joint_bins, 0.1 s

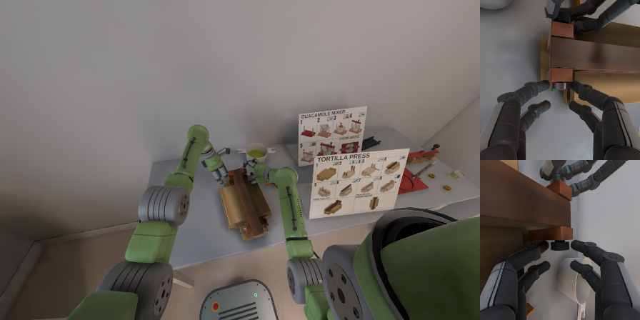R joints 11 -29 62 71 55 -73 -8, 603 -172 93, 72 37 -59, 62 4 78, 33, tips 19 -24 146, 18 25 146, -18 24 146, -18 -24 146. L joints -16 35 50 7 61 -118 64, 591 -42 93, -17 -32 -93, -98 -8 20, 30, tips 18 23 146, 18 -23 147, -18 -23 146, -18 23 146. Torso joints 734. Base. Camera 111 -18 730, 66 -15 -74, -22 -98 0

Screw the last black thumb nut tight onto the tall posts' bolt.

127 131 133 123 127 116 139 50 128 128 128 128 128 128 128 128 128 128 128 128 127 113 141 137 122 132 125 42 128 127 128 128 128 128 128 128 128 128 128 128 128 128 128 128
